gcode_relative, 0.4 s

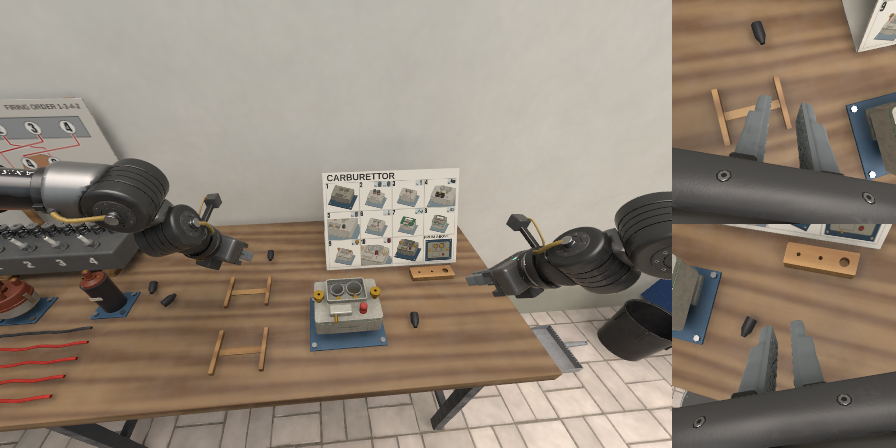R 519 -249 1036, 46 34 -82, 59 -81 0, 14. L 526 282 1036, 56 -14 -82, -24 -97 0, 24. Base. Camera 134 11 1475, 77 9 -63, 12 -99 0

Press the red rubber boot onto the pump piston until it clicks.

T2 G91 G1 X-4.3 Y10.4 Z-0.3 A0.0 B-0.1 C0.3 S23.8
